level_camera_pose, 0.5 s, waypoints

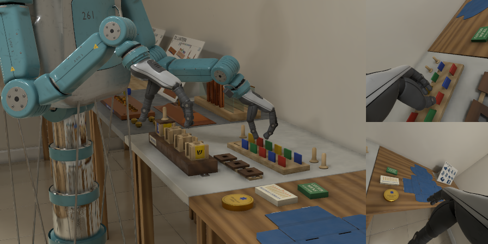R -48 312 1334, 0 100 0, 89 0 -45, 96, tips 15 -12 123, 21 106 124, 4 106 125. L 220 468 1762, -1 100 1, -100 -1 -3, 15, tips 15 -32 125, 21 -62 125, 4 -62 125. Base. Camera 553, -1 23 97, 100 3 0
R488578583500600500589500455096t500500500i500500500m500500500 L555617690499600501400499497015t500500500i500500500m500500500 B500500500

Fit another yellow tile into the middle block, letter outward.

R488578584 L569623696500600500409500459016t500501500
